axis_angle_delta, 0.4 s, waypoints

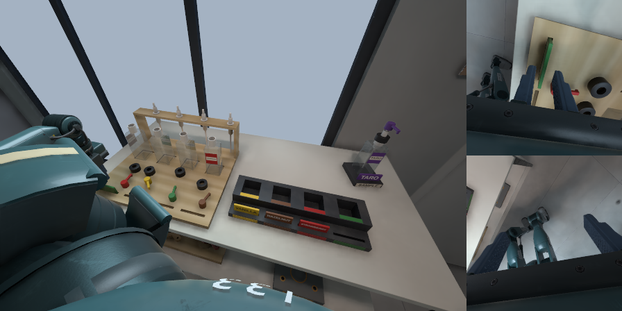R 339 -351 1151, 0 0 -100, -34 -94 0, 110. L 128 661 875, 0 -1 -100, 92 40 0, 26. Base. Head 39 40. Camera 95 54 1334, 59 48 -65, 64 -77 0

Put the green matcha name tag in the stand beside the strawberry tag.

right position: 0.0 0.0 0.0
left position: 0.0 0.1 -3.3; rotation: 0.40 0.16 -0.90 0.6
